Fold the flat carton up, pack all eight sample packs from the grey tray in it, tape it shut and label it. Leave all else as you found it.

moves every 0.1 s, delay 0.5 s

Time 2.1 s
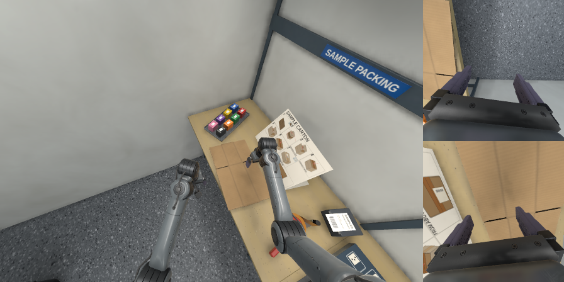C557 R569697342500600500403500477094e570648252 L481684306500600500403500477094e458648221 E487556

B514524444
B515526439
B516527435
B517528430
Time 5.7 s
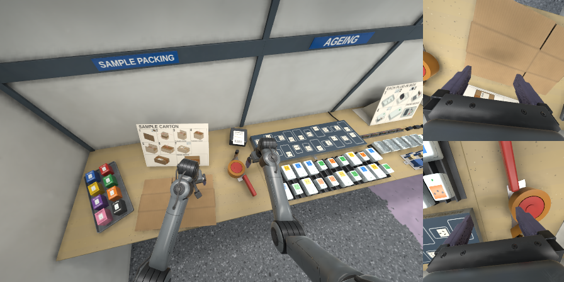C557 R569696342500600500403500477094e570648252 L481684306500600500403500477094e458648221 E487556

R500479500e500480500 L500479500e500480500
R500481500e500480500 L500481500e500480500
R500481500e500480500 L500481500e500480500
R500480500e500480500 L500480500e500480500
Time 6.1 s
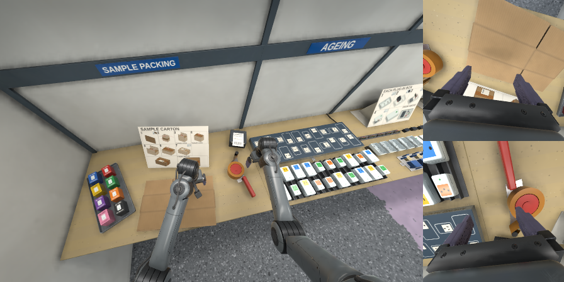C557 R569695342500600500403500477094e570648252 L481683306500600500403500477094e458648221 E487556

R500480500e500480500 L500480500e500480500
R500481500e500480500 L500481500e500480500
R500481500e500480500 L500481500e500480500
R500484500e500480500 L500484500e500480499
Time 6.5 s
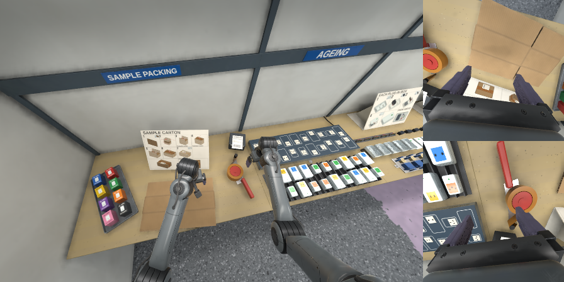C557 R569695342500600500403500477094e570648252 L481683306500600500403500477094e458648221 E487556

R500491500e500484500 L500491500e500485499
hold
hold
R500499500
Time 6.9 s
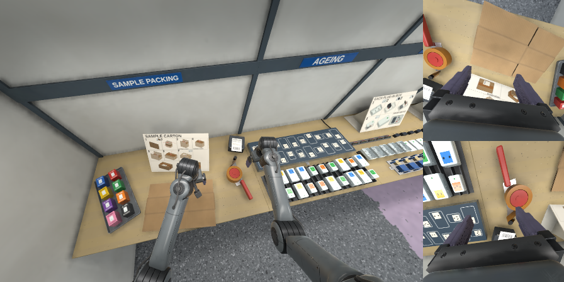C557 R569695342500600500403500477094e570648252 L481683307500600500403500477094e458648221 E487556

hold
hold
E506505
E525521
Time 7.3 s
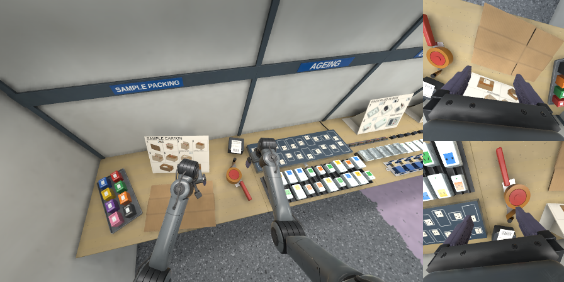C557 R569697342500600500403500477094e570648252 L481685306500600500403500477094e458648221 E487556

E546538
E555545
E542534
hold
hold
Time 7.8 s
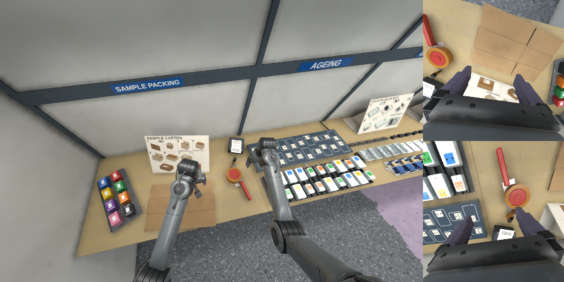C557 R571697341500600500402500479094e570647251 L482684307500600500402500478094e458648222 E488557

hold
hold
hold
hold
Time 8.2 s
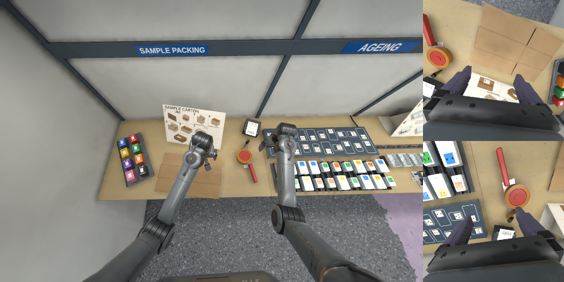C567 R591694328500600500400500498094e572645240 L497682313500600500400500498094e456646234 E499566

R478510487503497500500 L497513505505509501500
R456521474506494500492 L494526510510518503488
R445527465507493500500 L490531507511521503500
R448523468508493500483 L492529509512522502476
R449521470508491499500 L493527508512523502500
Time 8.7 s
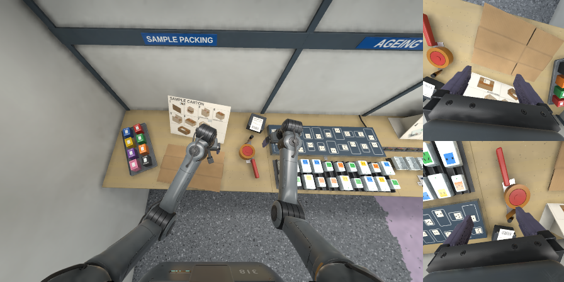C568 R592694327500600500400500500094e572645239 L498682313500600500400500500094e456645235 E500567

R448522469507490499487 L490526505511522502464
R448521468508490498500 L489525503510522501500
R449519469508489497489 L489523502510523500480
R450519469508487496500 L489522499509523500500
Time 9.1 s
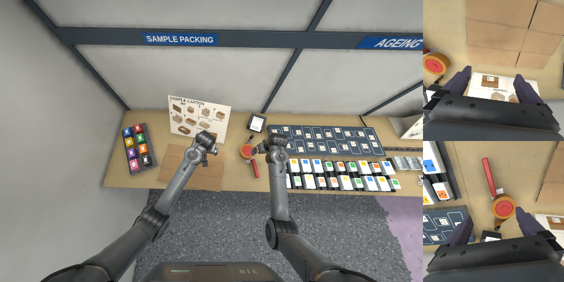C568 R572703314500599511400501490080e564651218 L495694317498599516405494529094e447647232 E500567

R449519469508486495487 L488521498509523500486
R450518468508485493500e529496509 L488520497508523500500
R451517469509484492486e516498520 L487519495506522499486
R450518468509481490500e500500525 L486518493505523499500
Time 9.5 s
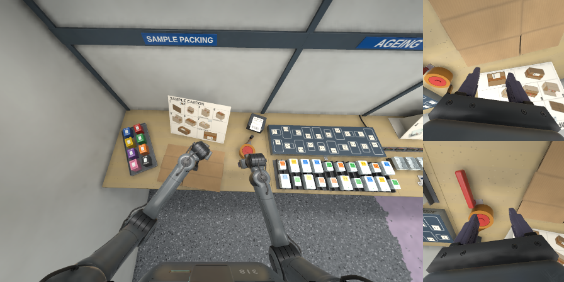C568 R548712301501597522403507475056e570651201 L490705319505595531420485558045e435648229 E500567

R452519467510479488491e485502527 L487518492505524499493
R455517470510478486500e474503527 L487518491504524499500
R461516475510478484500 L488519491503524499500
R467516480510478483500 L489519491502524498500
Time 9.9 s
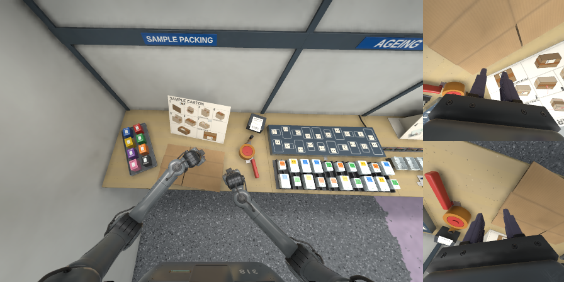C568 R526720287504593536413521456029e583649205 L485714317517591538444477580018e422647226 E500567

R473516483509478482500 L490520490501523498500
R478516486508478482500 L491520490500522499500
R482516489508479482500 L493521491499520499500
R487521492506485487500 L495523494499514499500
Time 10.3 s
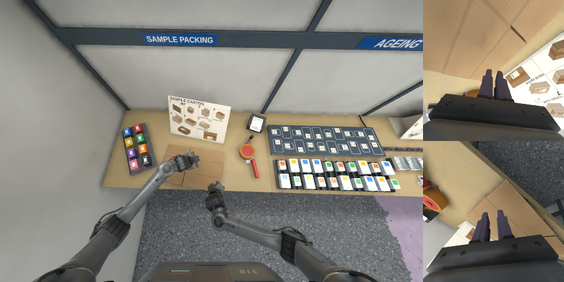C568 R506729274509585552438546436020e572651216 L480722313532588535477471593011e413644227 E500567

R490525494503491492500 L496524496499508500500
R496518496501496496500 L498516497499504500500
hold
hold
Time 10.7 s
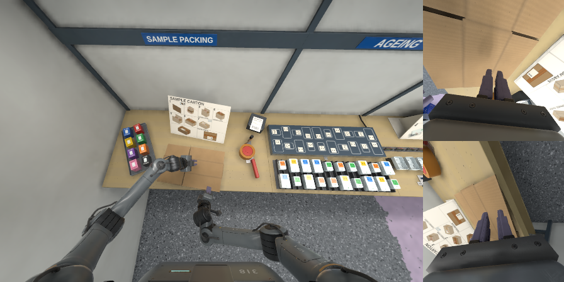C568 R496736268512574567477567429020e556650218 L475731309544587522508471595011e410641233 E500567

R501500500
R500501500 L500501500
R500505504 L500509500
R501509508 L500517501
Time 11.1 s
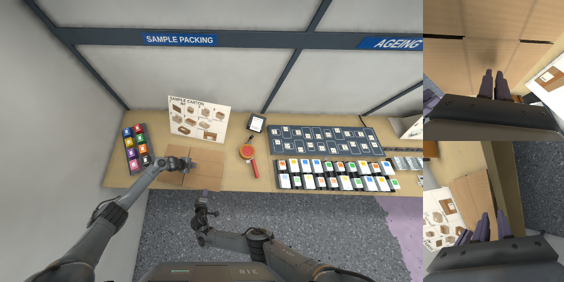C568 R493743266511571570488571430020e547649215 L474738308546587518516472595011e413641237 E500567

R502508510 L500516501
R501504509 L500511500
R501501507
R501500505
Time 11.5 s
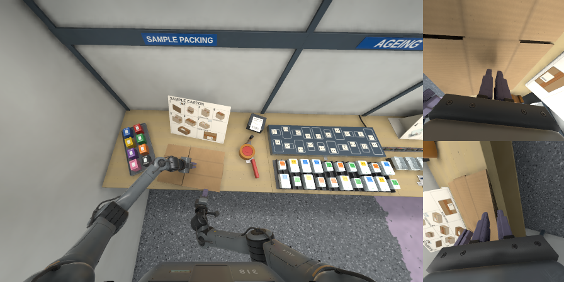C568 R493744267511571570488571430020e547649215 L474740308546587518516472595011e414641237 E500567

R501500503
R501499502
R501493502501500499500
R501487503502500499500
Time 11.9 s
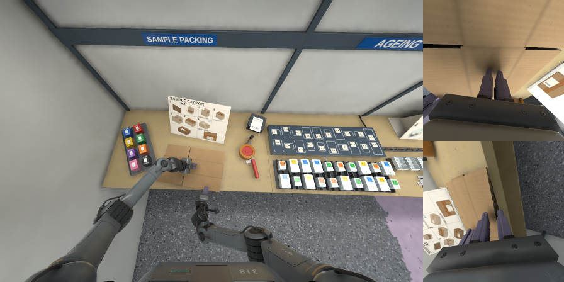C568 R494746270511571570488571430020e545649216 L475744308546587518516472595011e417641239 E500567

R500484503504500500500
R500481505507500499500
R500480507508500499500 L499504498
R501480509509500499500
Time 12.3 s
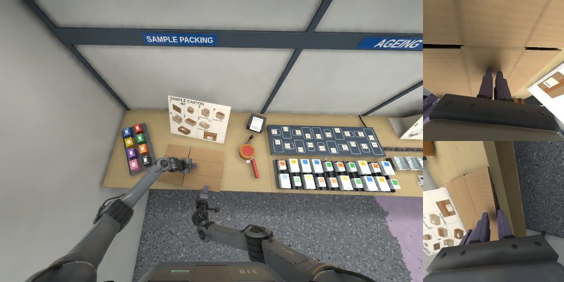C568 R494745271512571570489571430020e546649217 L475744308546587518516472595011e417641239 E500567

R501487511508500499500
R501496511
R500502511501500500500e500499508
R501504510499500501500e504500509
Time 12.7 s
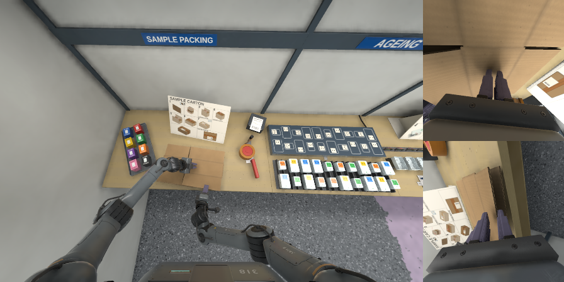C568 R495738273513565575490576436021e548649218 L475744309546587518516472595010e417641239 E500567

R501503507498500501500
hold
hold
R500499503501500500479
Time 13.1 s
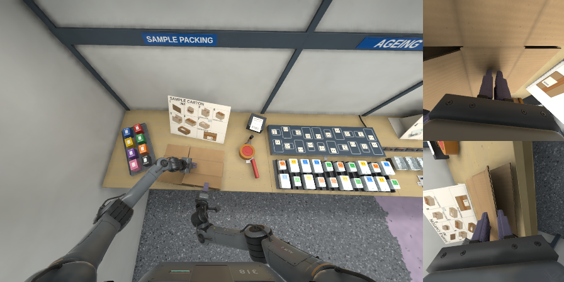C568 R495735276513560579491580440021e546649219 L475744309546587519515471595010e417641239 E500567

hold
hold
hold
hold
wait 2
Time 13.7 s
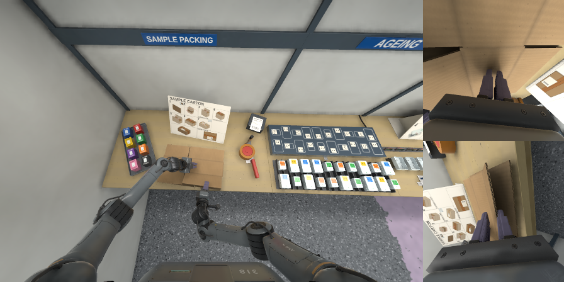C568 R495736277512562577491578439021e548649220 L475744309546587519515471594010e417641239 E500567

hold
hold
hold
L497482492500499501500
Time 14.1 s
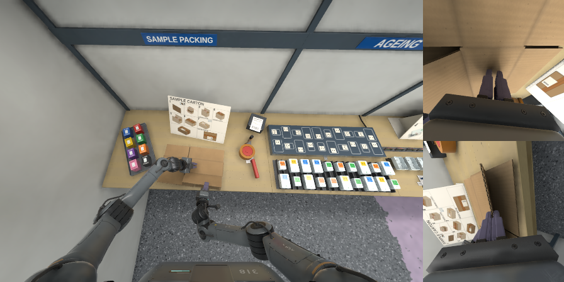C568 R495736278512561578491579439003e548649220 L475744309546587519515471595010e417641239 E500567

R500502499 L494461487502498502513
R500502495 L485459478507496504500
R501502491498499499500 L480469466511494505523
R503503485498497500500 L478473455514492506500
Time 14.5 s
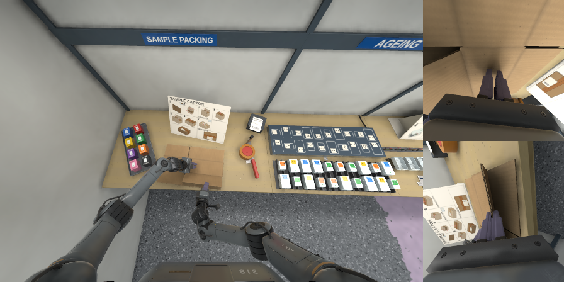C568 R495736278512561578491579440002e547649220 L475744309546587519515471595010e417641239 E500567

R503502482497497500500 L477474454515492506531
R503496483495497499500 L480475456515492506500
R502489485493496499500 L483477459515492506507
R503483488491496500500 L490482461515491506500
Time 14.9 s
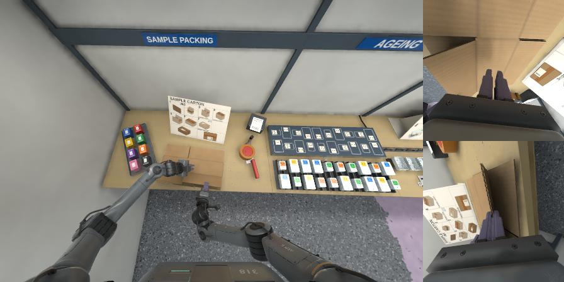C568 R495736277512560579491580441002e547649219 L469729299540587530512463592011e400639221 E500567

R504478491489497501500 L495486463516491506500
R503474496488497501500 L498488463516491506500
R502472501487497500500e525495521 L500489465515491507500
R501471508487498500500e520494523 L504487472515492507500
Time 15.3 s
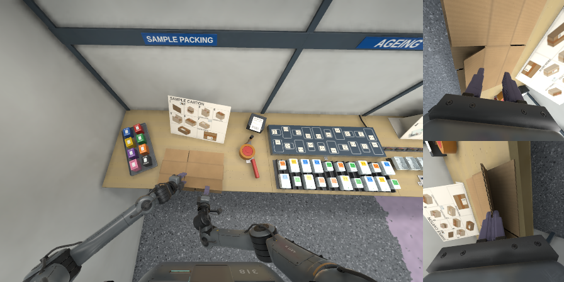C568 R496733270509563577494577437002e554650219 L460718280527581552506444583044e386630198 E500567

R500471514487499500500e517494521 L508483483514492507500
R500472517487500501500e515494518 L512482500509495505500
R501474519487500500500e513495513 L513485515
R500477519488500500500 L508491516501499500500
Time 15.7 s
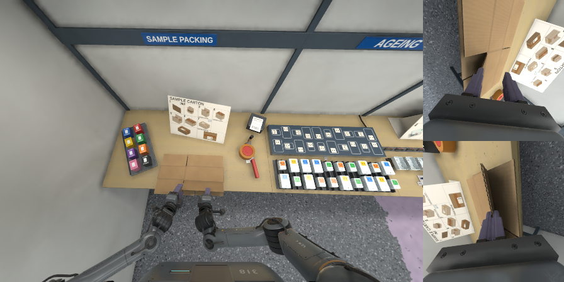C568 R498722268505575566497566425002e566649226 L459712264512569572502428569044e392630182 E500567

R500480517490500500500
R500485513492500500500
R500488512493500500500 L500500499
R500493507495500500500
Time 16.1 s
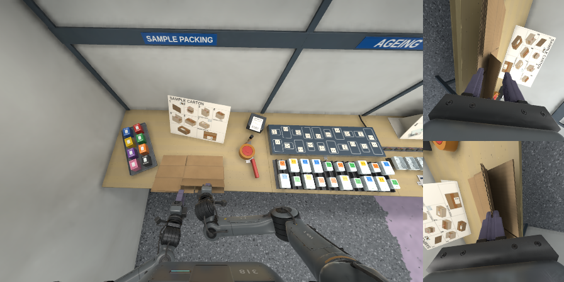C568 R498710275504586550498550414002e573647234 L464705263503559581502419559044e401635176 E500567

hold
R500501499
hold
L500500501500500500496
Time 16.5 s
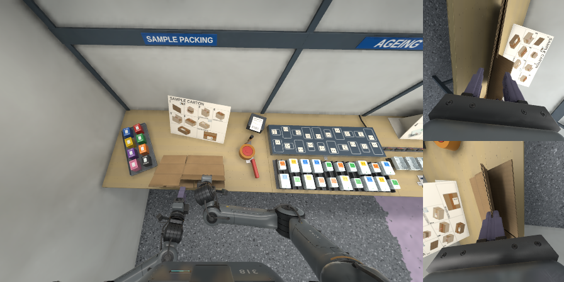C568 R498702282504592539497539408002e574646234 L464704265502559581502419559044e402635176 E500567

L499503509499500500500
L498507518498500500490
L499509520
L500511516500500500496
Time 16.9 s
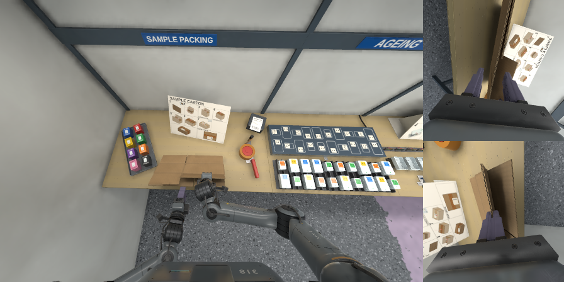C568 R498702282504592538497538408002e574647234 L465704265502559581502419559044e402635176 E500567

L501509510
L500505507
hold
hold
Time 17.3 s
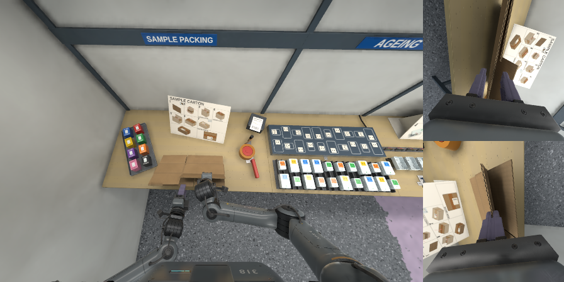C568 R498702282504593538497538407002e574647234 L464707271502560580502420560034e403637180 E500567

L500500499500500500470
hold
hold
hold
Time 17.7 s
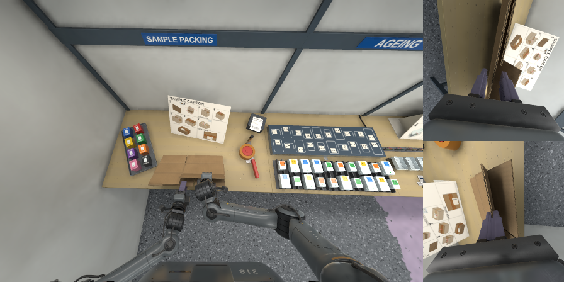C568 R498702282504592538497538408002e574647234 L464710274502560580502420560030e404639182 E500567

hold
hold
R500501500499500500500
R501500500499501501500 L500500501501501501500
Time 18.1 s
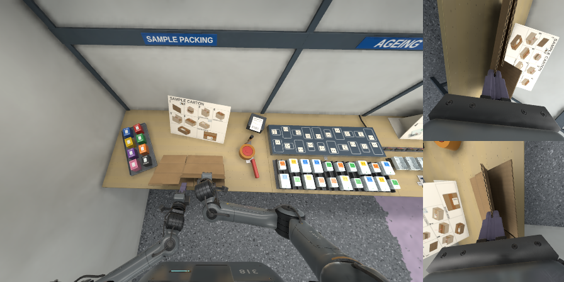C568 R498702282504592538497538408002e574647234 L464710274502560580502420560003e404639182 E500567

R507499499501506504500 L504500503504506504500
R514498498504512508500 L508501506508512508500
R518495500506513511500 L511501506510514510500
R519493501506512512500 L512500506510513511500
R520491503505511512500 L512500505510512511500
R520488505505509512500 L511499505511511510500
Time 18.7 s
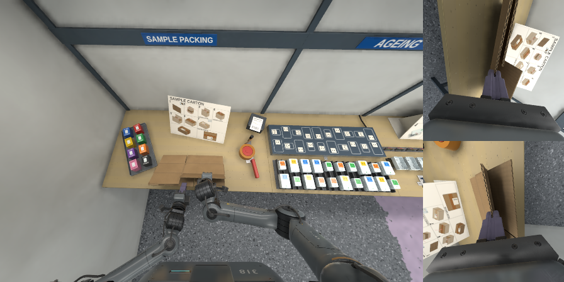C568 R499702282503592538495538408002e575647233 L464709274503559581504419559002e404639183 E500567

R520485508506508512500 L512498503511509510500
R522483511506507512500 L514497502511508510500
R523483514505505513500 L515495500510507511500
R523485517504503513500 L515494499509505511500
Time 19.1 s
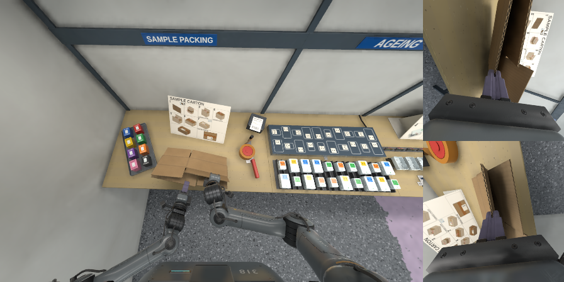C568 R507700282497589546471543415002e583648220 L469710277512548587527414544002e404640187 E500567

R522487517503502513500 L516493497508504511500
R522487518502502514500e503494474 L516492496507505511500
R521487519501501514500e512494494 L515491496506505511500
R520486521500501514500e521493513 L516490496505506511500
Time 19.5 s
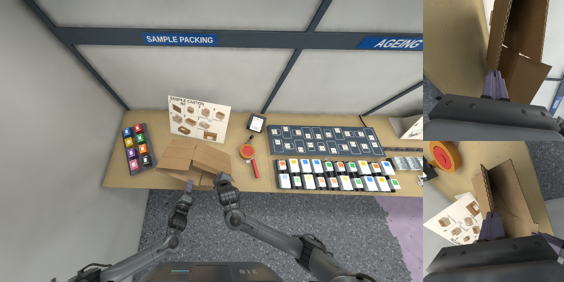C568 R516694286487584553454542422002e592646201 L474709278518536592546415525002e407642189 E500567

R521484524498503514500e520495523 L517488495502507512500
R517481524496504514500e511499525 L516487494500508511500
R511479521494505511500 L512487493498509509500
R505477518493505509500 L509487493496509507500
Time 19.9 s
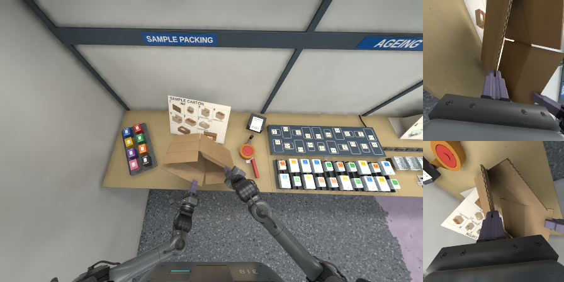C568 R526688293472577557444534425002e596643190 L481706278518530594562422513003e412644190 E500567

R501476517491506508500 L506487494494509506500
R498476517490507508500 L505487495492510505500
R495476518489507508500 L503486496492511505500
R493478519488506509500e503491551 L503485495491512504500
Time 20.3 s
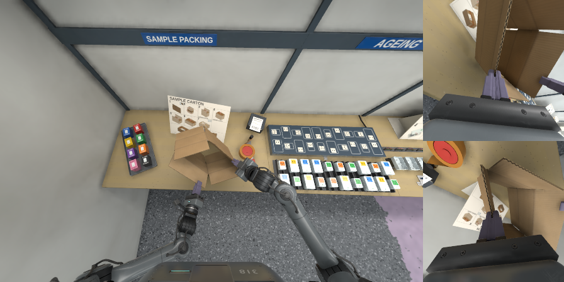C568 R534680302459573554435518426002e602642199 L487701276521532592575434506003e410644191 E500567

R492482519487506509500e509484551 L503485496490512503500
R491485518486506508500e507482547 L503485497489512502500
R490488517487506507500e504483541 L501486498489511502500
R489492516488506507500e503484534 L500487500490511501500
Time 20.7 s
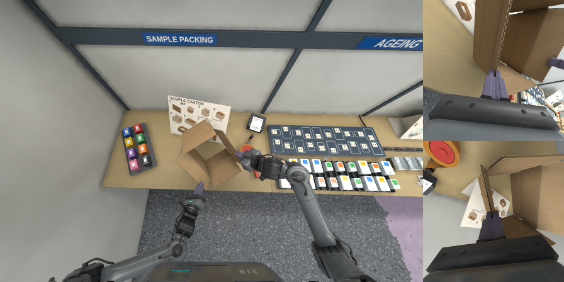C568 R535670309455576547427500431002e600643217 L490695273528545585581442504003e401640193 E500567

R490496515489507506500e502485528 L499488500491511500500
R490499513490506504500e501485525 L497489501491510499500
R491500509491506501500e500486522 L495492502492508498500
R490499505493506497500e499484524 L494494501494507495500
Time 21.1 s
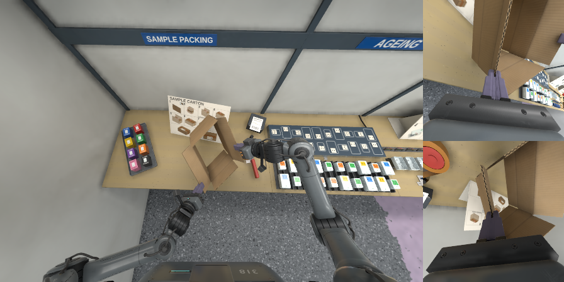C568 R532663316450579535422478441002e603636237 L490689271538561570585447500003e391635200 E500567

R485496499494507491500e498475533 L491497498494507491500
R483496496494507487500e499462543 L488498497494507489500
R487500495493507487500e498453546 L485499500492507489500
R496506493491508488500e496452540 L483500504490507491500
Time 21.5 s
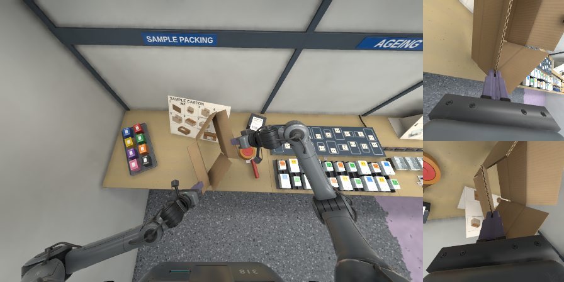C568 R528662321449582526419464454002e604629250 L489685272545571554585448498002e382627210 E500567

R503511491489507489500e494457531 L478499511489506493500
R507515488489506491500e494468521 L477498517489506495500
R510517484489506493500e498481511 L479499521489505498500
R511517481490506496500e502490504 L484498522490505501500
